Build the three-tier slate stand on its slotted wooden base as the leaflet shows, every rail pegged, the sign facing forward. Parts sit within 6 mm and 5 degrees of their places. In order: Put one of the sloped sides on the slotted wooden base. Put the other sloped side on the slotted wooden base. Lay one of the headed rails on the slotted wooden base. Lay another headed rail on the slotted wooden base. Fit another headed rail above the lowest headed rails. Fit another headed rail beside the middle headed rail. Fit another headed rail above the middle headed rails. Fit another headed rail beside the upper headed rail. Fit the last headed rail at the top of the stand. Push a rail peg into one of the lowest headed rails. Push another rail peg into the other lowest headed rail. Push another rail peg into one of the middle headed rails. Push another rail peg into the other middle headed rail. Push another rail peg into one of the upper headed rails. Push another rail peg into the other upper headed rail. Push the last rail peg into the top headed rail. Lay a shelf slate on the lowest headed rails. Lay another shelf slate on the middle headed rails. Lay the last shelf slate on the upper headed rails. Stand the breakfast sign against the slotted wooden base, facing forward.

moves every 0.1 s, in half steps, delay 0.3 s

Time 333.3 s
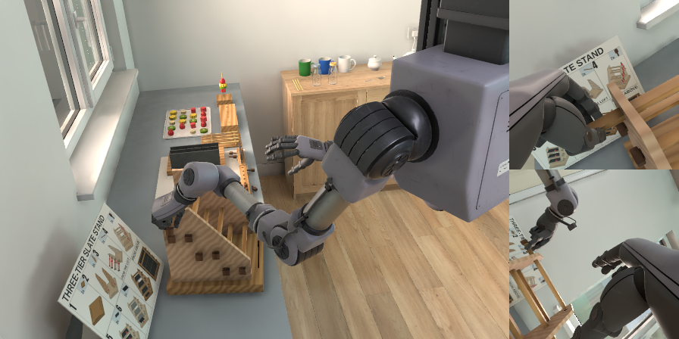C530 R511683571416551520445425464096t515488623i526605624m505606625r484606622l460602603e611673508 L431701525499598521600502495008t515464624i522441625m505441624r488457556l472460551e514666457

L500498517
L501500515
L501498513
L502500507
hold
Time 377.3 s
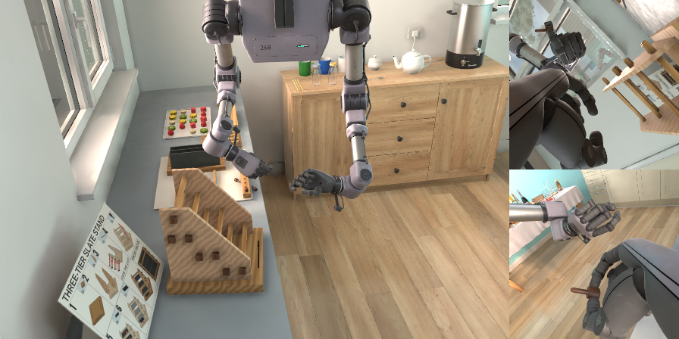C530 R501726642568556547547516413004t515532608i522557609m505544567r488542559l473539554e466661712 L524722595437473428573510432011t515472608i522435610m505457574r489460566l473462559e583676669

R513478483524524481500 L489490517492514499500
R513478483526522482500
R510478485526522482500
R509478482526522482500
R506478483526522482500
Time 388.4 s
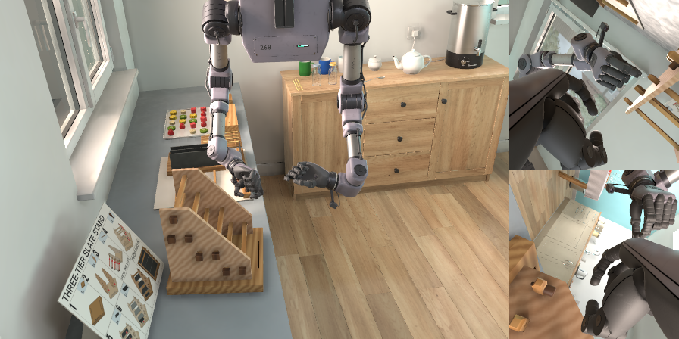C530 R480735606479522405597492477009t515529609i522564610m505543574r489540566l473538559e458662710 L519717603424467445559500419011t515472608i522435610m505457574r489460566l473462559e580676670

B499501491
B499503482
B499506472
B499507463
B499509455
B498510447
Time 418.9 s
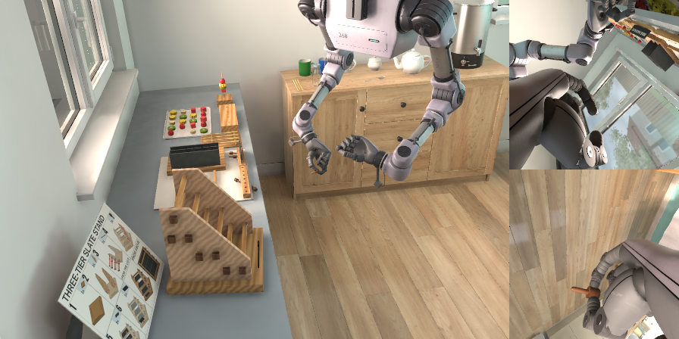C530 R551754676485540410582555511003t515533608i522557609m505545563r488543556l472540551e582659749 L563705631405471492509498400011t515472608i522435610m505457574r489460566l473462559e662667652

R504466467479526483500
R501466470479528483500
R496464471479528483500
R495464474480528484500
R491464477480528484500
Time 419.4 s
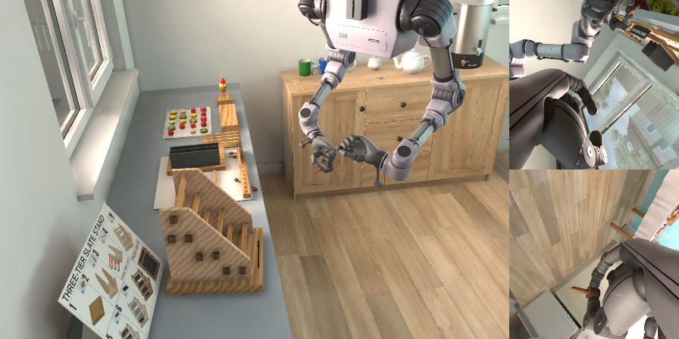C530 R553745666467525409589542480003t515533608i522557609m505545563r488543556l472540551e585657749 L563705631405471492509498400011t515472608i522435610m505457574r489460566l473462559e662667652

R491464479481528482500
R487466482483528483500
R486464486484530481500
R485464490484530481500
R483466494486528482500
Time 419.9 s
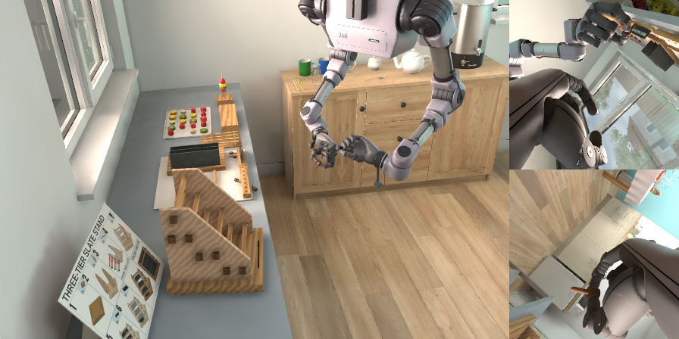C530 R550735660447517417584522451003t515533608i522557609m505545563r488543556l472540551e587655751 L563705631405471492509498400011t515472608i522435610m505457574r489460566l473462559e662667652

R482466497486528482500
R483466500486528480500
R484470502487526482500
R488476504489522485500
R493486502493512491500
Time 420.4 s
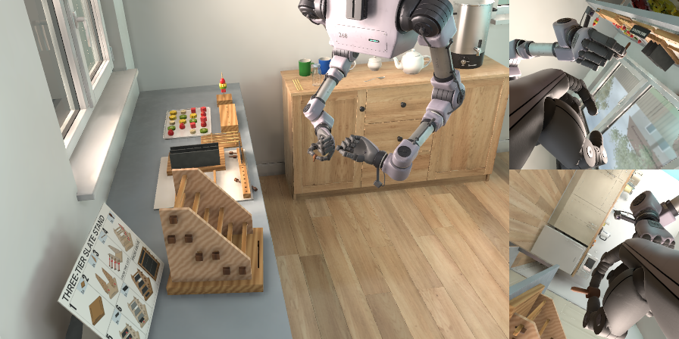C530 R545726659429518432569500428003t515533608i522557609m505545563r488543556l472540551e589652752 L563705631405471492509498400011t515472608i522435610m505457574r489460566l473462559e662667652

R497494501
hold
R500500500
B501499501
B503495505
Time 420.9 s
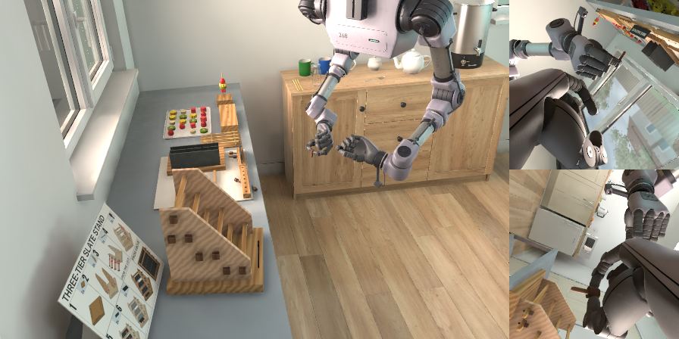C530 R542722659423521440559489420003t515533608i522557609m505545563r488543556l472540551e591650754 L563705631405471492509498400011t515472608i522435610m505457574r489460566l473462559e662667652

B507488513
B512480523
B517472532
B522464541
B526457548
B530452554
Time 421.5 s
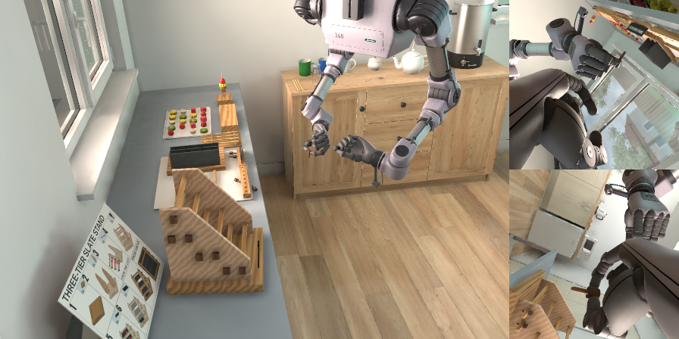C530 R538722659425521437562489422003t515533608i522557609m505545563r488543556l472540551e583650754 L560705631405471489513498401011t515472608i522435610m505457574r489460566l473462559e658667655

B534448560
B537444564
B538442566
B538442567
B538442568
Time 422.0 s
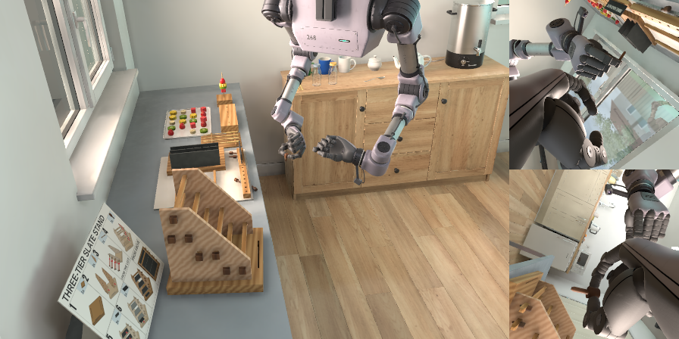C530 R515722653438521424575489435003t515533608i522557609m505545563r488543556l472540551e541650755 L541705630409471471530498405011t515472608i522435610m505457574r489460566l473462559e633667671

B538442567
B536444564
L498500499499500502500 B532449558
B529454553
B526460547
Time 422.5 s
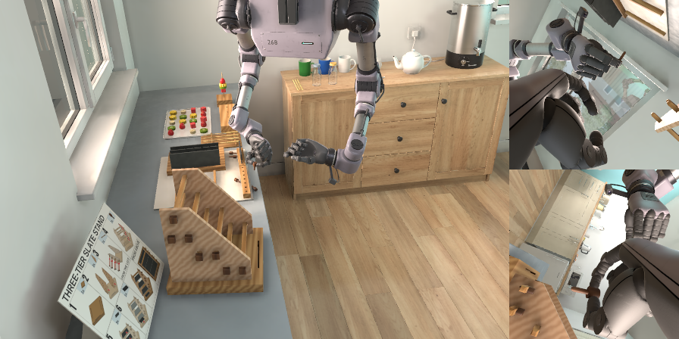C530 R485722638458521411589489456003t515533608i522557609m505545563r488543556l472540551e486650744 L516705622418471450553498415011t515472608i522435610m505457574r489460566l473462559e595667685

B522466539
B516474530
B511481521
B505490511
hold
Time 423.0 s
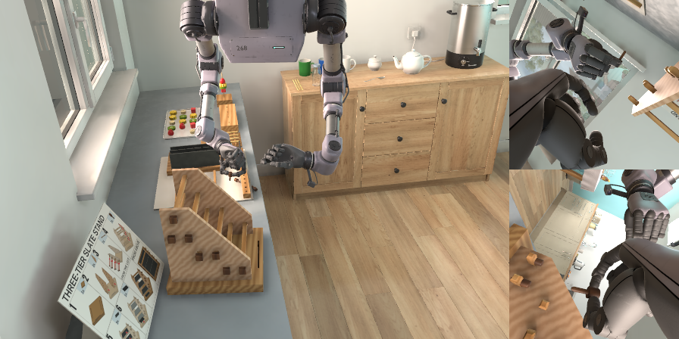C530 R465722622476521405596489473003t515533608i522557609m505545563r488543556l472540551e447650727 L499704612429470436568498427011t515472608i522435610m505457574r489460566l473462559e565668689

L504500501
hold
hold
hold
hold
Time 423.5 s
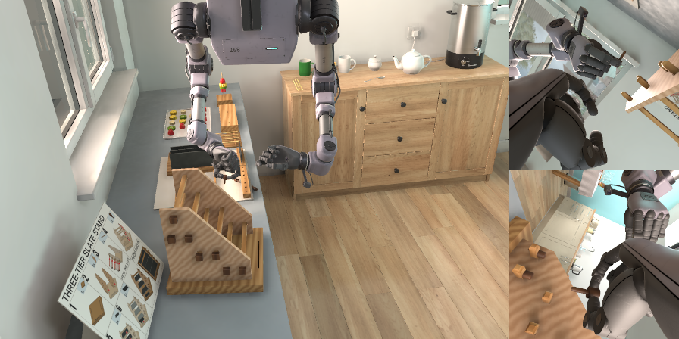C530 R462722619480521404597489477003t515533608i522557609m505545563r488543556l472540551e439650722 L496705610432470433571498429011t515472608i522435610m505457574r489460566l473462559e559668689

R498500478
R497500452
R496498426
R496500415
R496498426
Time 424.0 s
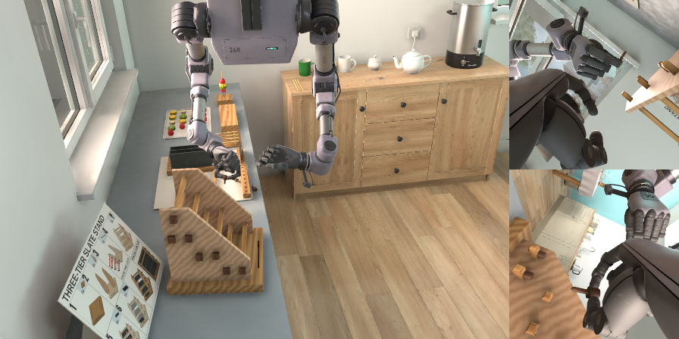C530 R462722617480521404597489477003t515533608i522557609m505545563r488543556l472540551e439650721 L496705610432470433571498429011t515472608i522435610m505457574r489460566l473462559e559668689

R497498445
R499500474
hold
R500500500
hold
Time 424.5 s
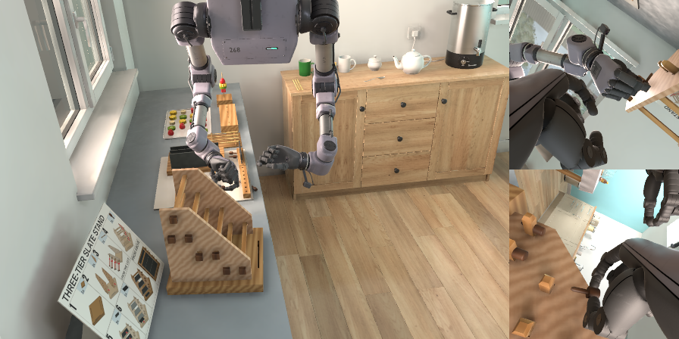C530 R461721599480521404597489477003t515533608i522557609m505545563r488543556l472540551e442659712 L496704610432470433571498429011t515472608i522435610m505457574r489460566l473462559e559668689

R500502500
R502510494493496502500
R502518488487496506500
R499522485487496506500
R501522487490498505500
R498514493
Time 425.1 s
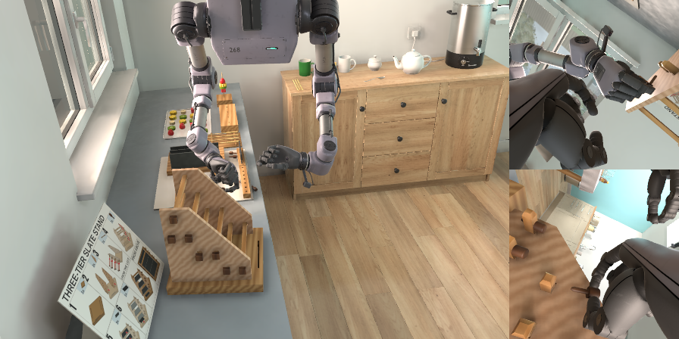C530 R461722597481519404597489478003t515533608i522557609m505545563r488543556l472540551e442660711 L496705610432470433571498429011t515472608i522435610m505457574r489460566l473462559e559668689

hold
hold
R500500500
hold
R501502498498498499500
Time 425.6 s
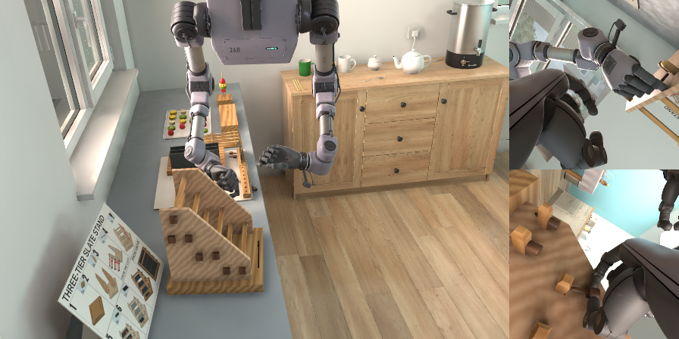C530 R461726595481511402598491480003t515533608i522557609m505545563r488543556l472540551e439664705 L496705610432470433571498429011t515472608i522435610m505457574r489460566l473462559e559668689

R499506497496498500500
R498508499
R499506502498500499500
R500504500
hold
Rt502505497i500496499
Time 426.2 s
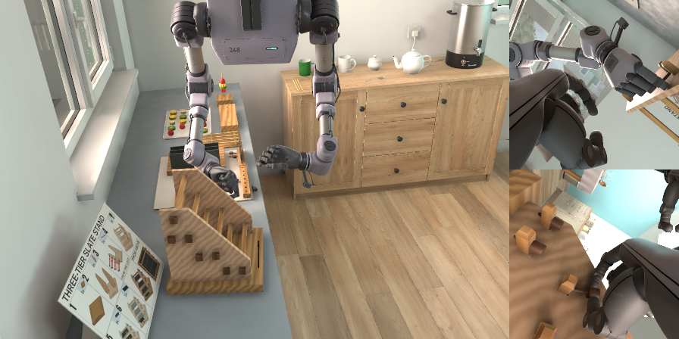C530 R461727594482509402598490481003t515533608i522557609m505545563r488543556l472540551e438665704 L496705610432470433571498429011t515472608i522435610m505457574r489460566l473462559e559668689

R500500500
hold
hold
hold
hold
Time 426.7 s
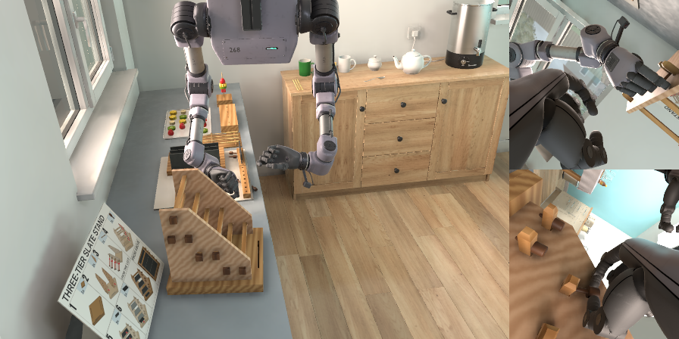C530 R461727594482509402598490481003t516534607i522558610m505545563r488543556l472540551e438665703 L496705610432470433571498429011t515472608i522435610m505457574r489460566l473462559e559668689

R500492500
R500486500
R499490502
Rt500504499i499495497
hold
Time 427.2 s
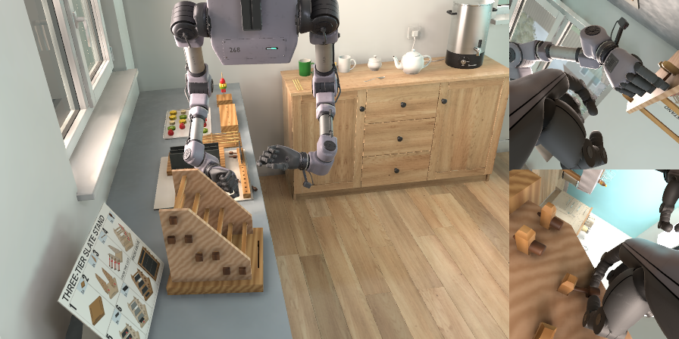C530 R461726594482509402598490481003t516534607i522558611m505545563r488543556l472540551e438665704 L496705610432470433571498429011t515472608i522435610m505457574r489460566l473462559e559668689

hold
R503502499499500504500
R503504499497500507500
R501508498
R498508499
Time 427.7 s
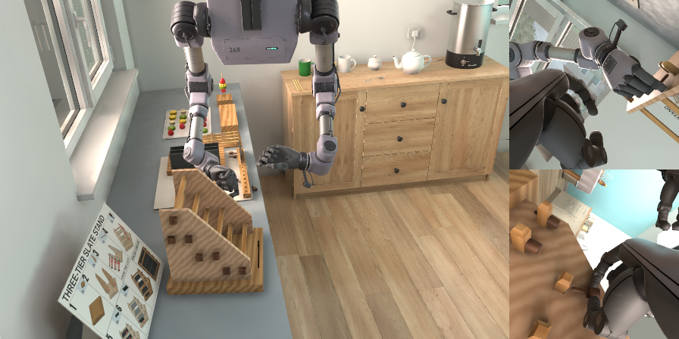C530 R461726594482509402598490481003t515534607i522558610m505545563r488543556l472540551e438665705 L496705610432470433571498429011t515472608i522435610m505457574r489460566l473462559e559668689

hold
R500502500
hold
hold
R497510501501500498500
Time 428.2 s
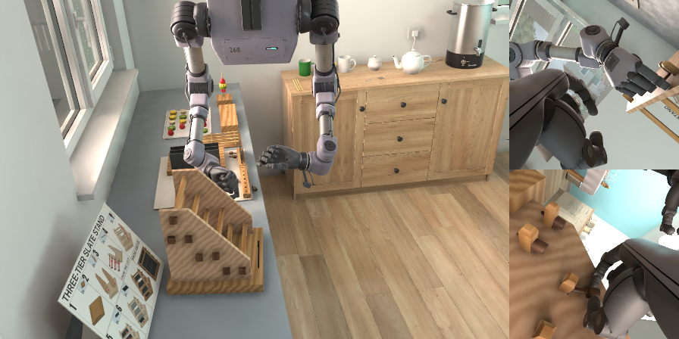C530 R461727594482507402598493482003t515534607i522558610m505545563r488543556l472540551e439665704 L496705610432470433571498429011t515472608i522435610m505457574r489460566l473462559e559668689

R494520504
R493524506501500496500
R493522506
R496516505501500498500
hold
hold
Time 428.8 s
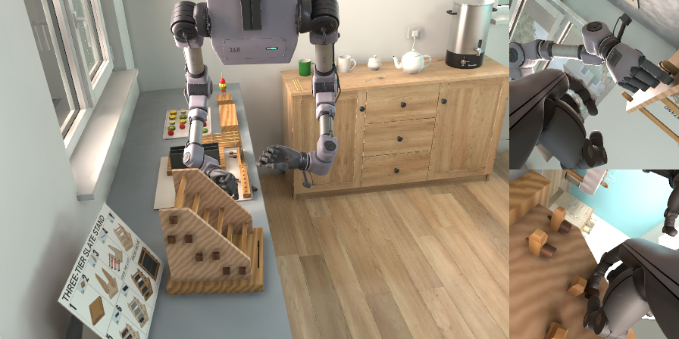C530 R460730595482508402598492482002t515534608i522557610m505545563r488543556l472540551e437666702 L496705610432470433571498429011t515472608i522435610m505457574r489460566l473462559e559668689

hold
Rt501502499i500497499
Rt501500500i500499500
Rt500499500i500501500
hold
Rt500499500i500502500
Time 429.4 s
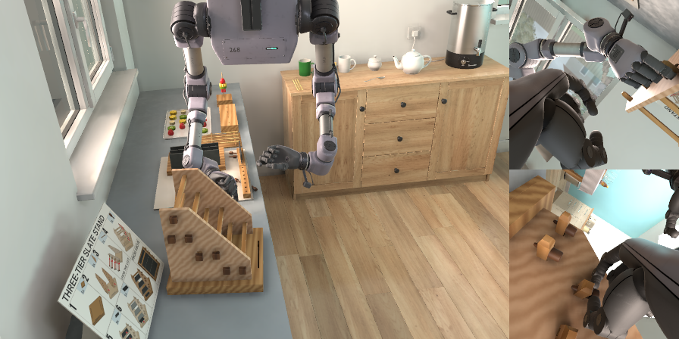C530 R460732595482508402598491481003t515534608i522557610m505545563r488543556l472540551e437667701 L496705610432470433571498429011t515472608i522435610m505457574r489460566l473462559e559668689

Rt500499500
Rt500496500i500504500
Ri500504500m500500501r500500501l500500501
Rt500498500m500499505r500499505l500499504
Rm500500506l501497505
Rm500500506r500499505l501498506
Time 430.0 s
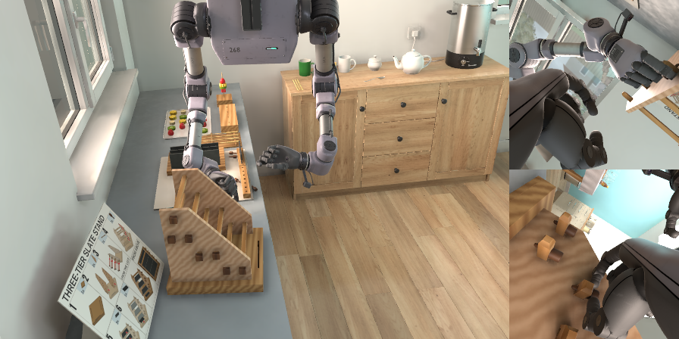C530 R459732595482508402598491481005t515532608i522559610m505545563r488543556l472540551e437667701 L496705610432470433571498429011t515472608i522435610m505457574r489460566l473462559e559668689

Ri500501499m500500506r500499505
Rm500499505l500500503
Rt500500501r500499504l500500502
R502500507
R503498520m500500501
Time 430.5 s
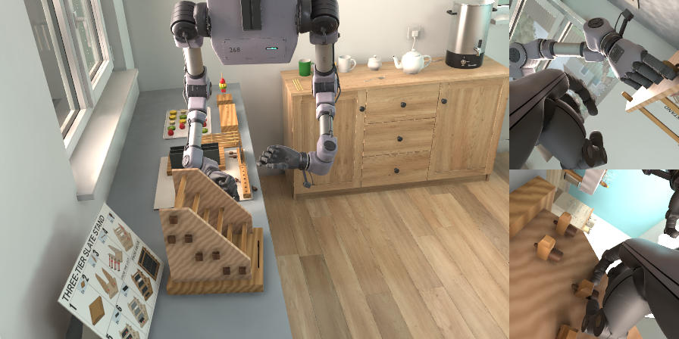C530 R459732595482508402598491481010t515529608i522563610m505545569r488542561l473538557e437667701 L496705610432470433571498429011t515472608i522435610m505457574r489460566l473462559e559668689

R505498532
R505498538
R507496539
R506496534
R503498525
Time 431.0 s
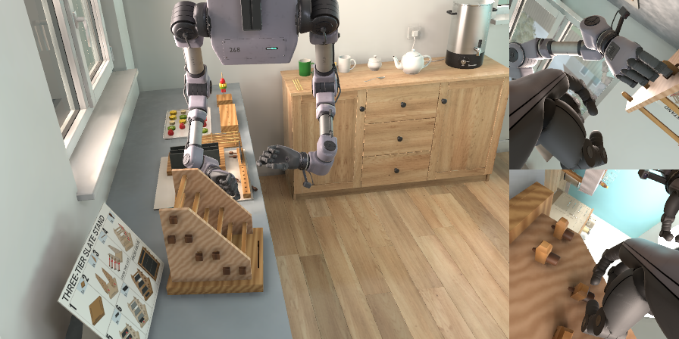C530 R460732599482509402598491481010t515529609i522564609m505544574r489540566l473538559e437666703 L496705610432470433571498429011t515472608i522435610m505457574r489460566l473462559e559668689

R500500511
hold
hold
Ri500500501
Rt500497503i500504506
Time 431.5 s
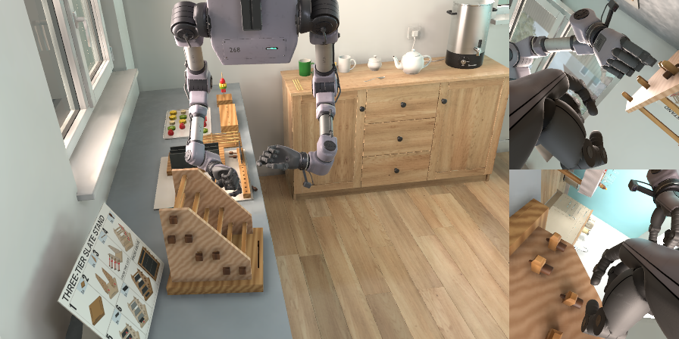C530 R461731607482509402598491481010t515529609i522564609m505544574r489540566l473538559e437663707 L496705610432470433571498429011t515472608i522435610m505457574r489460566l473462559e559668689

Rt500487512i501516514
Rt500473515i503531515
Rt501468511i503532509
Rt500471503i502524501
hold
hold
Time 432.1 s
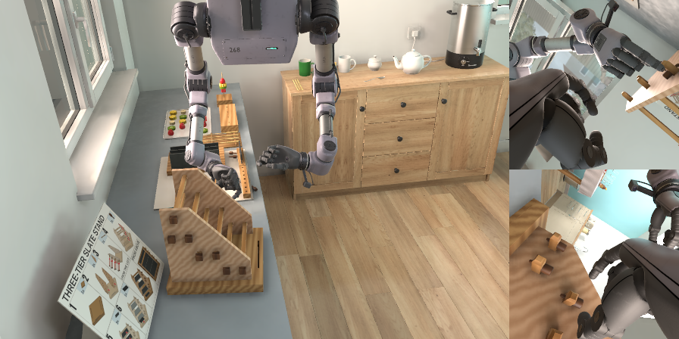C530 R461732606482508402598491481031t515516620i524581624m505544574r489540566l473538559e437663707 L496705610432470433571498429011t515472608i522435610m505457574r489460566l473462559e559668689

hold
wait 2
R502500505496496511500t501507502i500497501
R503500510493494523500t500511502i499493501
R502502511492490531500t500513501i499490500
R500502511489490534500t500512500i499490500
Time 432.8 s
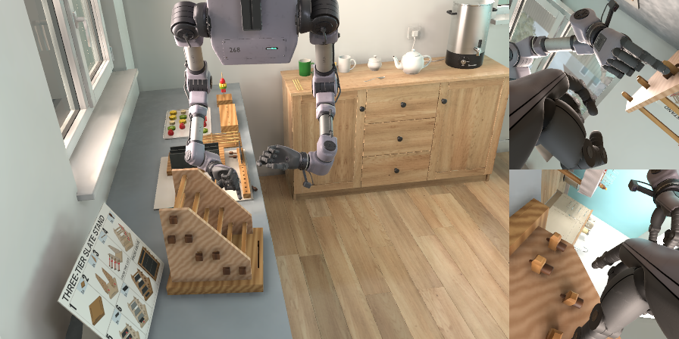C530 R461732607482508402598491482071t515488623i526604625m505544574r489540566l473538559e437663707 L496705610432470433571498429011t515472608i522435610m505457574r489460566l473462559e559668689

R500502511488490536500t500509499i499491499
R502502511489488534500t500509500i499490500
R502500511489488534500t500509500i499489500
R501500513488488536500t500511500i499489500
R501502513486488535500t500510500i499489500
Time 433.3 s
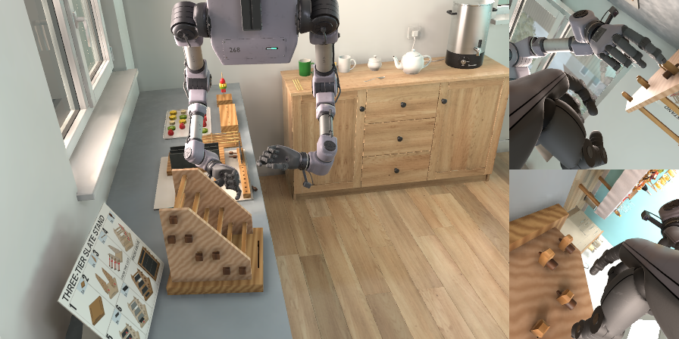C530 R462731609491494401598520490046t515506624i524589626m505544574r489540566l473538559e437662709 L496705610432470433571498429011t515472608i522435610m505457574r489460566l473462559e559668689

R502502511487488534500t500509500i499489500
R500500511487488534500t500507500i499489500
R500500511487486534500t500508500i500495500
R499500513487486534500t500504500i500495500
R499500513487486534500t500504500
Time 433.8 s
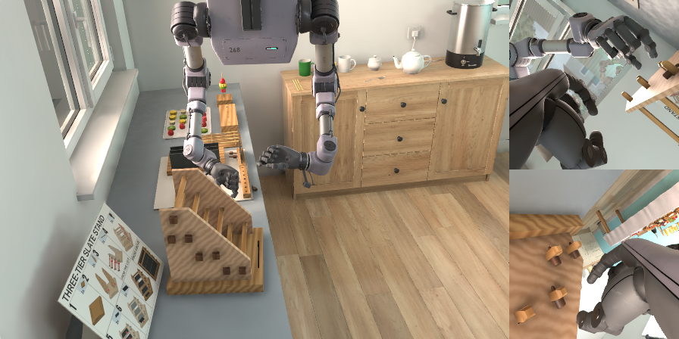C530 R463731613506482402587549496023t515520625i523572626m505544574r489540566l473538559e436660711 L496705610432470433571498429011t515472608i522435610m505457574r489460566l473462559e559668689

R499502513485486533500t500501500
R500500511485486533500t500506499i499494499m500500499r500500499l500500499
R500500511485486533500t500501500i500499500m500499500r500499500l500500501
R499500513485486533500t500502500m500500501
R499502513485486533500m500500501l500500501
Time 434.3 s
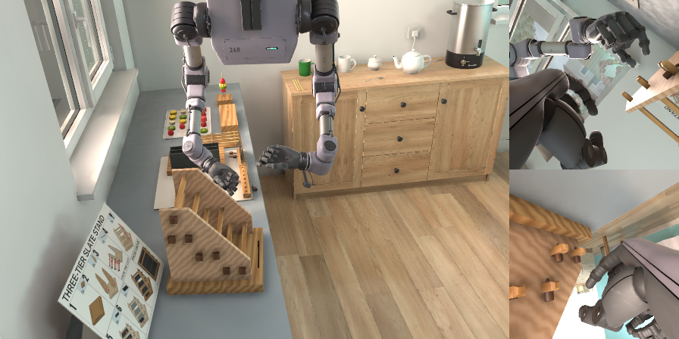C530 R464731616526474407568573499013t515526625i522565626m505544574r489540566l473538559e435659713 L496705610432470433571498429011t515472608i522435610m505457574r489460566l473462559e559668689

R498502512483484532500
R498500512484484530500i500501500r500501500
R498500512484484530500
R499502513484484530500
R499502513484484530500
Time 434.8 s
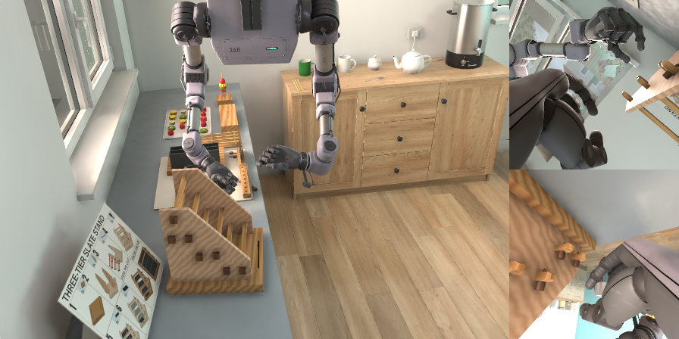C530 R464731619544472415547588495010t515528624i522564626m505544575r489539566l473538560e434657714 L496705610432470433571498429011t515472608i522435610m505457574r489460566l473462559e559668689

R498500512486484531500
R496502511483484532500
R496502511484484530500
R496502511484482530500
R496502511485482528500
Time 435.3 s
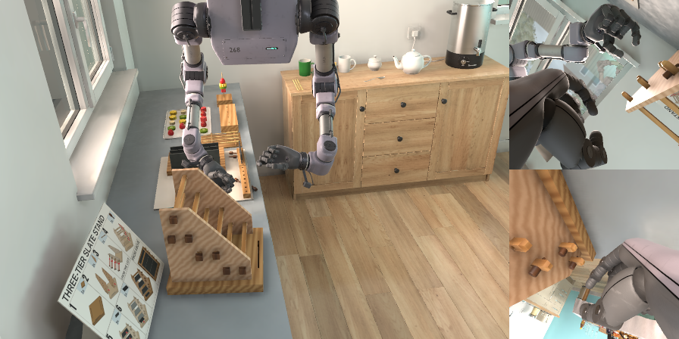C530 R464731624566477428518597486011t515529624i522565626m505544575r489540566l473538560e433655716 L496705610432470433571498429011t515472608i522435610m505457574r489460566l473462559e559668689

R496502511485482528500
R495502513484482530500
R494502510484482530500
R494502510482480530500
R492502510483480528500
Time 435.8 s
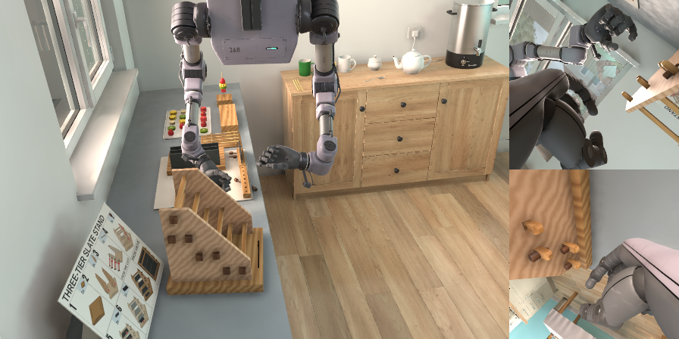C530 R464733627581488443495596472011t515529624i522565626m505544575r489540566l473538560e432654718 L496705610432470433571498429011t515472608i522435610m505457574r489460566l473462559e559668689

R491502512485480528500
R491502512485480528500
R491502512485480528500
R490502509482480530500
R490502509483480528500
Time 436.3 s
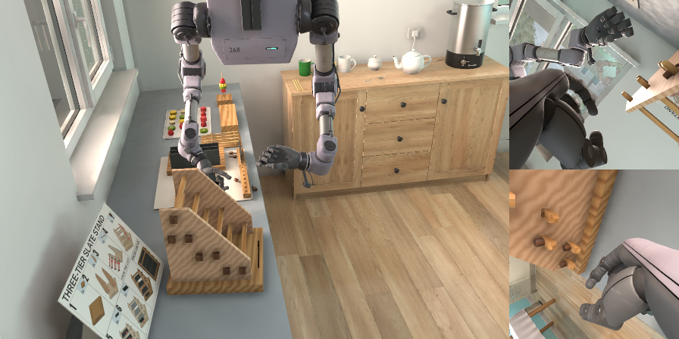C530 R462734631592504460477587456011t515529624i522565626m505544575r489540566l473538560e431652719 L496705610432470433571498429011t515472608i522435610m505457574r489460566l473462559e559668689

R490502509485480528500
R488502510485478528500
R488502508485478528500
R486502508485478528500
R486502508485478528500
